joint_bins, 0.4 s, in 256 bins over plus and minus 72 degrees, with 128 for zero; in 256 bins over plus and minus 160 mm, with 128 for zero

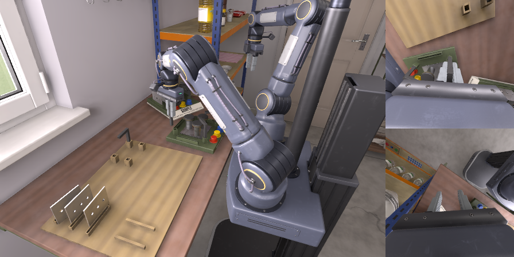R joints 46 -17 -5 101 -14 80 -85, 191 -484 1113, 0 0 -100, -58 82 0, 40. L joints -28 49 17 75 -29 74 -60, 461 -77 1005, -1 0 -100, 91 -40 -1, 11. Torso joints 514. Base. Camera 112 713 1482, 26 -80 -54, -95 -31 2

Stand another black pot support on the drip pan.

128 128 128 128 128 128 128 93 128 130 134 129 123 127 106 0 128 128 128 128
